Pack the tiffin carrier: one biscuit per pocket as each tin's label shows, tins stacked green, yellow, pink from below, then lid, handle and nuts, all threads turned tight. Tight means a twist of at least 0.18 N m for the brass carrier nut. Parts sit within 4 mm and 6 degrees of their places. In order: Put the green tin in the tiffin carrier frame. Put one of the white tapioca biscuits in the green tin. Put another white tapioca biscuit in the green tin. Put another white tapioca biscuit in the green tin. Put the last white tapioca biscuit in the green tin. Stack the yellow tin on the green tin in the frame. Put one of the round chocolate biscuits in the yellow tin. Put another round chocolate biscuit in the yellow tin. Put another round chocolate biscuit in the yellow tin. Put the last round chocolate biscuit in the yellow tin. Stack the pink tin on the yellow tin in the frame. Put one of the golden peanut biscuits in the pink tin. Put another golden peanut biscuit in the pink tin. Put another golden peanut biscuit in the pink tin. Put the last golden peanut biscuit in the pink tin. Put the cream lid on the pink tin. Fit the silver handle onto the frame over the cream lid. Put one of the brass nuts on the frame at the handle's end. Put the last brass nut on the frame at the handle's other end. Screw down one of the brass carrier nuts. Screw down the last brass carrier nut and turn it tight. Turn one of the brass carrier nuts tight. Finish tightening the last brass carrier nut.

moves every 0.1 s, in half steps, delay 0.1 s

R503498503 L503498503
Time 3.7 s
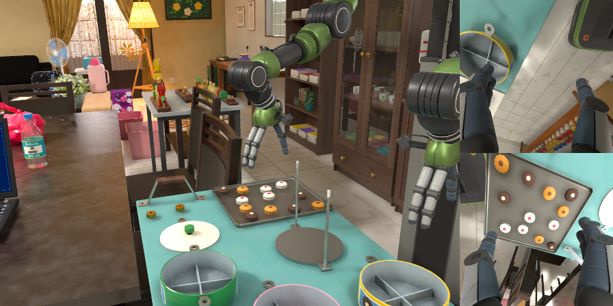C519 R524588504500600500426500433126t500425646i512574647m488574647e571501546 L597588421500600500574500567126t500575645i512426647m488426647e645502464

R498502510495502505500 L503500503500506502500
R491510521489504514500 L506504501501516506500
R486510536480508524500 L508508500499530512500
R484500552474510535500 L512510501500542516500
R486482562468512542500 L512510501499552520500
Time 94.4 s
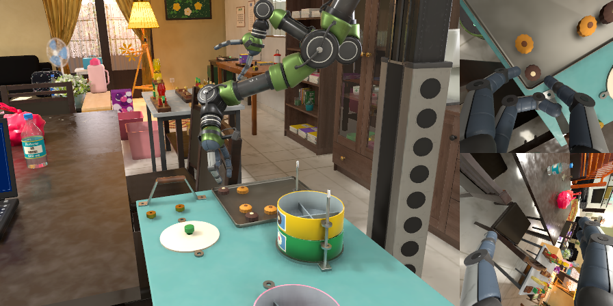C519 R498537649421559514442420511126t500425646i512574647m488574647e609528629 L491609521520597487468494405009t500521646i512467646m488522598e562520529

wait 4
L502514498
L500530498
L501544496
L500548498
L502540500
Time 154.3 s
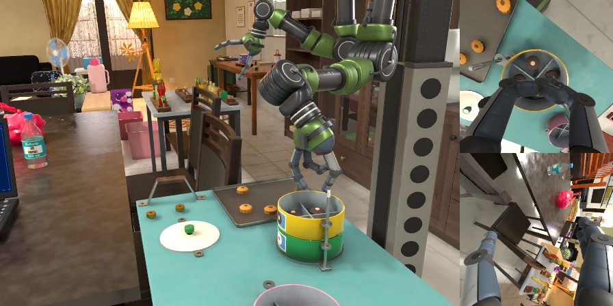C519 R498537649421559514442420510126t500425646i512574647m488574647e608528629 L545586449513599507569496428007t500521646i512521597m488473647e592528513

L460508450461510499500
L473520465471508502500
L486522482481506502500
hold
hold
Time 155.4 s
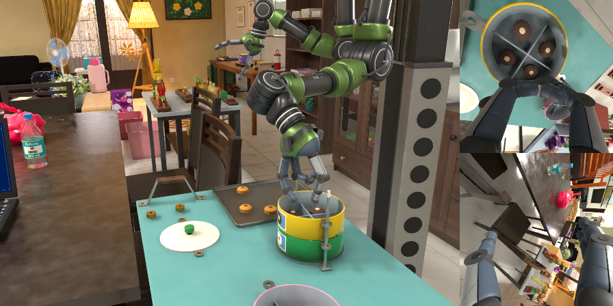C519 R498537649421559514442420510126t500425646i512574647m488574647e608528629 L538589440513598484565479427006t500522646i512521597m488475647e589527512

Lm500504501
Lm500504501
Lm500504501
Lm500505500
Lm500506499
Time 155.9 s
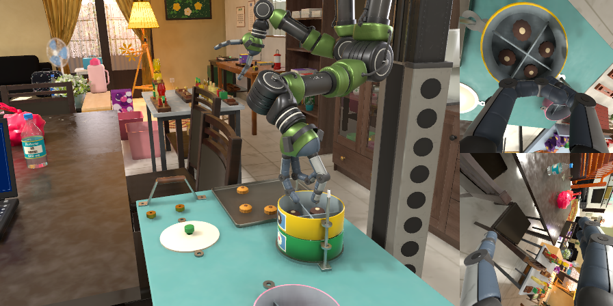C519 R498537649421559514442420510126t500425646i512574647m488574647e608528629 L538589440513598484565479427004t500522646i512521597m488481649e589527512

Lm500507499
Lm500506499
Lm500506499
Lm500505499
hold
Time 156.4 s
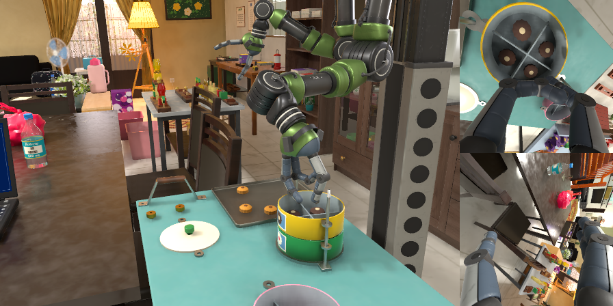C519 R498537649421559514442420510126t500425646i512574647m488574647e608528629 L538589440513598484565479427000t500522646i512521597m488490647e589527512

hold
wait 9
L502514498
L500532498
L500548498
L500554498
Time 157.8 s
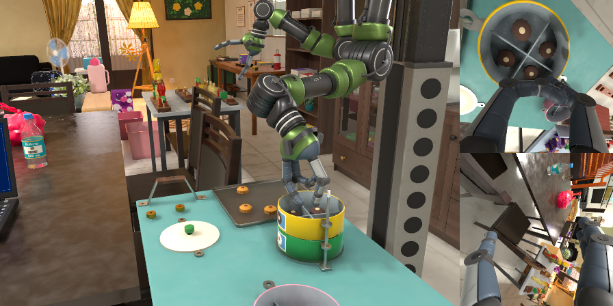C519 R498537649421559514442420510126t500425646i512574647m488574647e608528629 L538592440514598484565479427000t500522646i512521597m488491647e588527511

L500550498
L500542498
L502528500
L502516500500500500500
hold
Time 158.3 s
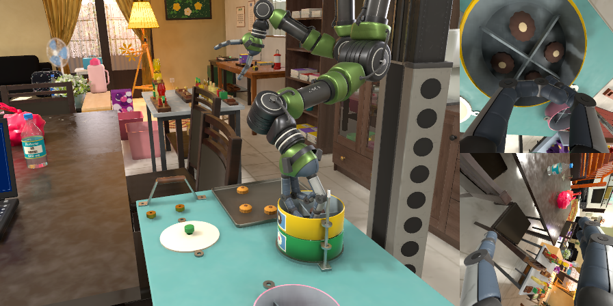C519 R498537649421559514442420510126t500425646i512574647m488574647e608528629 L538600439514598484565479427000t500522646i512521597m488492646e587527510

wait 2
Lm500498501
Lm500497502
L503500505
L505500507
L506500508m500496502
Lm500495502
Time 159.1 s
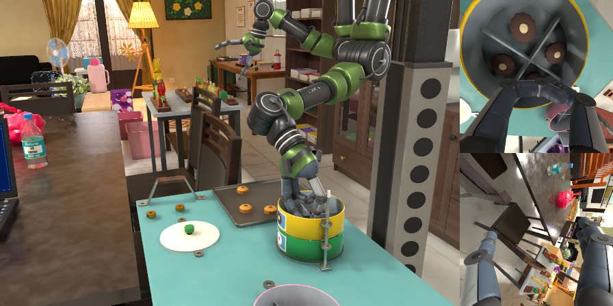C519 R498537649421559514442420510126t500425646i512574647m488574647e608528629 L538600440514598484565479427000t500522646i512521597m488493646e587527510

Lm500494502
Lm500493502
hold
hold
L502494500
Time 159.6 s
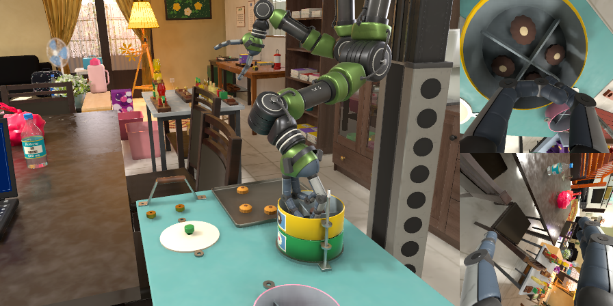C519 R498537649421559514442420510126t500425646i512574647m488574647e608528629 L539600440514598484565479427000t500522646i512521597m488491647e587527511

L502484500m500495501
L502464500m500496501
L502446500m500501500
L502438500m500504499
L502442500m500504499
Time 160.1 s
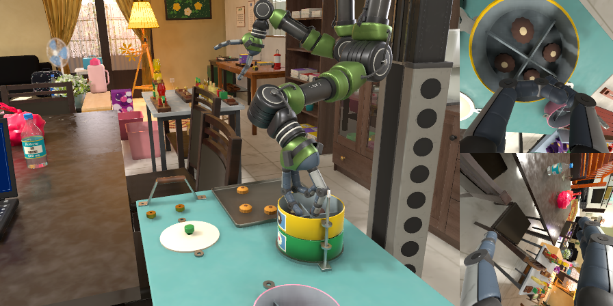C519 R498537649421559514442420510126t500425646i512574647m488574647e608528629 L539594440514598485565479427000t500522646i512521597m488489647e588527512

L502458500m500503499
hold
hold
hold
hold
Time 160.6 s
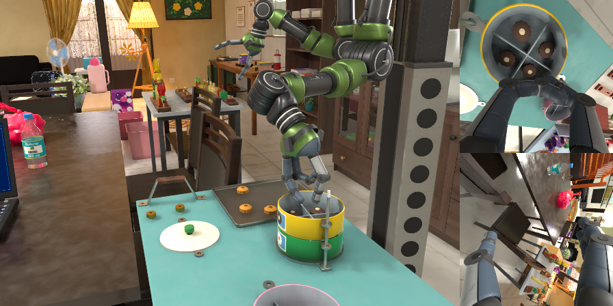C519 R498537649421559514442420510126t500425646i512574647m488574647e608528629 L539589440514598485565479427000t500522646i512521597m488491647e589527512

L483492504
L464484506
L442474501
L436466492
L454468469
L483476449
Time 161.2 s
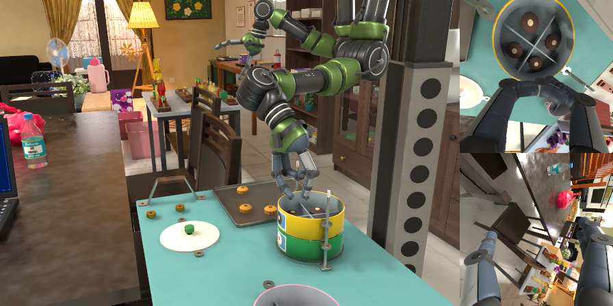C519 R498537649421559514442420510126t500425646i512574647m488574647e608528629 L532586440514598484565479427000t500522646i512521597m488492647e584526509

L507494442
L518508449
L516510467
hold
L505502495
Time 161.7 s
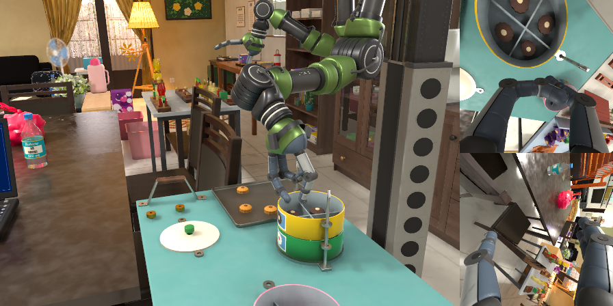C519 R498537649421559514442419510126t500425646i512574647m488574647e609528629 L531585431514598485565480427000t500522646i512521597m488492647e580525504

hold
hold
hold
B500501500
B498508500
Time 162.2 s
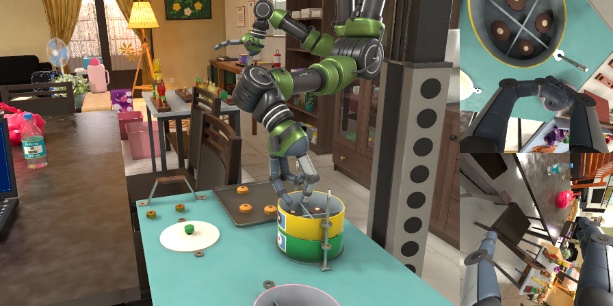C519 R498537649421559514442420510126t500425646i512574647m488574647e608528629 L531585430514598485565479427000t500522646i512521597m488492647e580525504

B494522500
B489537500
B487546500
B486549500
B487545500
